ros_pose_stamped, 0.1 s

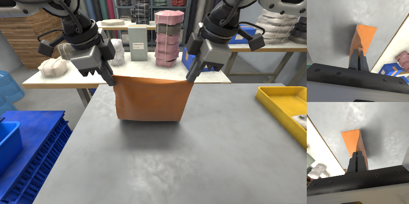R 458 -108 988, 25 18 -95, -97 0 -25, 3. L 458 121 976, 26 -18 -95, 97 1 26, 3. Base. Head 0 40. Camera 125 0 1176, 76 0 -65, 0 -100 0
right_pose: {position: {x: 0.4584, y: -0.1075, z: 0.9879}, orientation: {x: -0.706, y: 0.691, z: -0.027, w: 0.152}}
right_gripper: {position: 0.0026}
left_pose: {position: {x: 0.4580, y: 0.1214, z: 0.9765}, orientation: {x: 0.702, y: 0.694, z: 0.030, w: 0.155}}
left_gripper: {position: 0.0030}
base: {forward: 0.0000, left: 0.0000, turn_left: 0.000}
head: {pan: 0.000, tilt: 0.702}

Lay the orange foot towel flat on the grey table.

right_pose: {position: {x: 0.4298, y: -0.1082, z: 0.9660}, orientation: {x: -0.708, y: 0.693, z: -0.023, w: 0.131}}
right_gripper: {position: 0.0004}
left_pose: {position: {x: 0.4284, y: 0.1213, z: 0.9546}, orientation: {x: 0.703, y: 0.697, z: 0.021, w: 0.139}}
left_gripper: {position: 0.0003}
head: {pan: -0.001, tilt: 0.699}
